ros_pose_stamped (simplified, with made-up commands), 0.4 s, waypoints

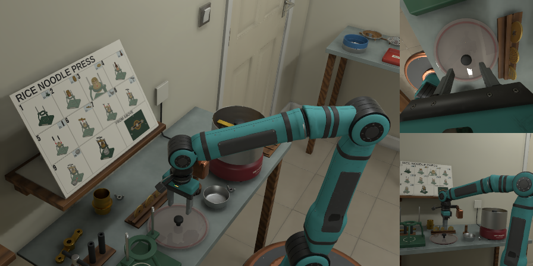R 469 247 95, 0 -1 -100, 100 -9 0, 58. Camera -34 1256 1189, 33 -75 -58, -89 -44 6
pose: {position: {x: 0.4686, y: 0.2473, z: 0.0954}, orientation: {x: 0.737, y: 0.676, z: -0.004, w: 0.002}}
gripper: {position: 0.0583}

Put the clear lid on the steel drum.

pose: {position: {x: 0.4694, y: 0.2497, z: 0.0334}, orientation: {x: 0.737, y: 0.676, z: -0.001, w: 0.000}}
